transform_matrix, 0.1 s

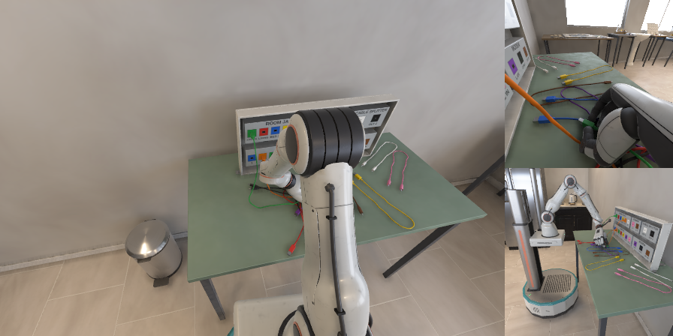R 597 -165 0, 45 -27 -85, -50 -87 1, 0, tips 25 55 155, 25 89 155, 9 62 105, -14 57 94, -30 55 85. Base. Camera 23 149 731, 71 -7 -70, -10 -100 0
matrix: 0.743 -0.495 0.450 0.597 -0.415 -0.869 -0.271 -0.165 0.525 0.014 -0.851 0.000; gripper: 0.000; thumb: 0.025 0.055 0.155; index: 0.025 0.089 0.155; middle: 0.009 0.062 0.105; ring: -0.014 0.057 0.094; little: -0.030 0.055 0.085
base: 0.000 0.000 0.000

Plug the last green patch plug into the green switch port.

matrix: 0.742 -0.496 0.451 0.596 -0.417 -0.868 -0.269 -0.165 0.525 0.012 -0.851 -0.003; thumb: 0.026 0.063 0.150; index: 0.026 0.080 0.152; middle: 0.009 0.062 0.103; ring: -0.014 0.057 0.092; little: -0.030 0.056 0.083
